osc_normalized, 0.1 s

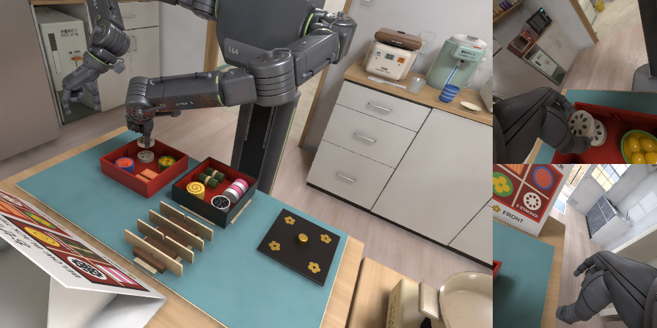R 491 -300 872, 0 0 -100, 91 -42 0, 37, tips 12 5 104, 13 73 105, 5 36 63, -8 34 55, -18 33 50. L 418 -147 808, 0 1 -100, 61 79 1, 26, tips 12 -13 105, 13 -66 105, 5 -37 58, -8 -35 52, -18 -33 47. Base. Camera 927 381 1281, -75 -31 -59, -48 86 17

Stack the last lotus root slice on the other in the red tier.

[0.000, 0.002, 0.001, 0.000, 0.000, 0.000, 0.08, 0.000, 0.000, 0.000, 0.000, 0.000, 0.000, 0.000, 0.000, 0.000, 0.000, 0.000, 0.000, 0.000, 0.000, 0.000, -0.001, 0.002, -0.003, 0.000, 0.000, 0.000, 0.72, 0.000, 0.000, 0.000, 0.000, 0.000, 0.000, 0.000, 0.000, 0.000, 0.000, 0.000, 0.000, 0.000, 0.000, 0.000, 0.000, 0.000, 0.000]
